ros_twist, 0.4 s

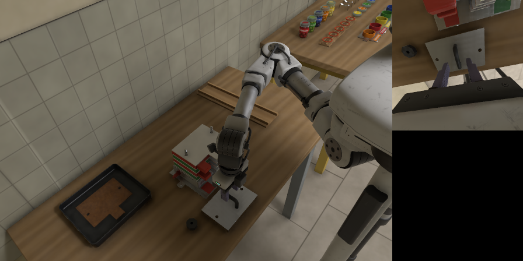R 429 237 80, 0 0 -100, 19 -98 0, 40. Base. Camera 53 582 856, 60 -39 -70, -60 -80 -7

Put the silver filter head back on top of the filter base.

twist: {linear: {x: 0.002, y: 0.001, z: -0.026}, angular: {x: 0.00, y: 0.00, z: 0.00}}
gripper: {position: 0.040}
cmd_vel: {linear: {x: 0.000, y: 0.000}, angular: {z: 0.000}}
